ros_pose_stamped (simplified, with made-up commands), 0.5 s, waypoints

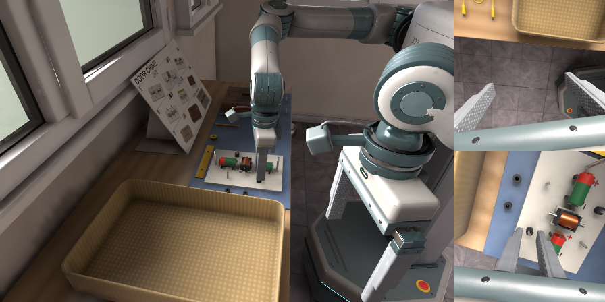R 574 113 806, 0 0 -100, -5 -100 0, 26. L 503 486 974, 0 0 -100, 0 -100 0, 128. Base. Camera 704 732 1351, -5 -80 -60, -100 6 0
right_pose: {position: {x: 0.5736, y: 0.1130, z: 0.8059}, orientation: {x: 1.000, y: -0.026, z: 0.001, w: 0.002}}
right_gripper: {position: 0.0260}
left_pose: {position: {x: 0.5033, y: 0.4857, z: 0.9745}, orientation: {x: 1.000, y: 0.001, z: -0.001, w: 0.000}}
left_gripper: {position: 0.1280}
base: {forward: 0.0000, left: 0.0000, turn_left: 0.000}

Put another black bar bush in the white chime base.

right_pose: {position: {x: 0.6185, y: 0.1583, z: 0.8019}, orientation: {x: 0.993, y: -0.122, z: -0.001, w: -0.001}}
right_gripper: {position: 0.0231}
left_pose: {position: {x: 0.5032, y: 0.4853, z: 0.9748}, orientation: {x: 1.000, y: 0.001, z: 0.000, w: 0.000}}
base: {forward: 0.0004, left: 0.0000, turn_left: 0.000}
